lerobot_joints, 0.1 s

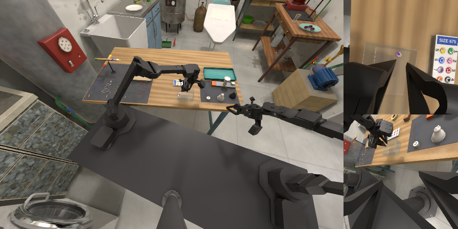R joints 46 -12 133 53 19 149, 301 -147 180, 31 69 -65, 60 -67 -43, 66. L joints 43 43 65 -13 86 -37, 447 171 57, -2 31 -95, 99 13 2, 19. Camera -144 25 691, 48 19 -85, 37 -93 0
{"right_j1.pos": 45.6, "right_j2.pos": -12.0, "right_j3.pos": 132.6, "right_j4.pos": 53.4, "right_j5.pos": 19.1, "right_j6.pos": 149.5, "right_grip.pos": 100, "left_j1.pos": 42.8, "left_j2.pos": 42.5, "left_j3.pos": 65.0, "left_j4.pos": -12.5, "left_j5.pos": 85.8, "left_j6.pos": -37.3, "left_grip.pos": 29}

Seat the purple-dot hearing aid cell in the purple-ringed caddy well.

{"right_j1.pos": 45.6, "right_j2.pos": -12.0, "right_j3.pos": 132.6, "right_j4.pos": 53.4, "right_j5.pos": 19.1, "right_j6.pos": 149.5, "right_grip.pos": 100, "left_j1.pos": 42.6, "left_j2.pos": 43.0, "left_j3.pos": 67.3, "left_j4.pos": -12.4, "left_j5.pos": 83.5, "left_j6.pos": -36.3, "left_grip.pos": 29}
